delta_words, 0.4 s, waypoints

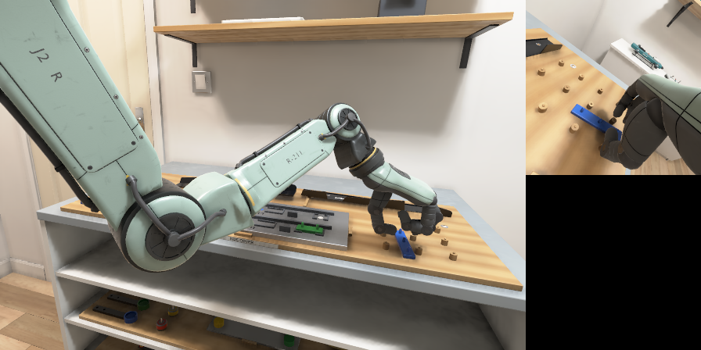R 287 269 535, 14 99 2, 96 -13 -24, 12, tips 22 34 129, 23 79 130, 8 53 90, -14 48 79. Base. Camera 312, 1 27 96, 100 -3 0

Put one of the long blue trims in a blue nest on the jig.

R right 12 down 23 away 16 tipaway 0 open 1t500500500i500500500m500500500r500499500
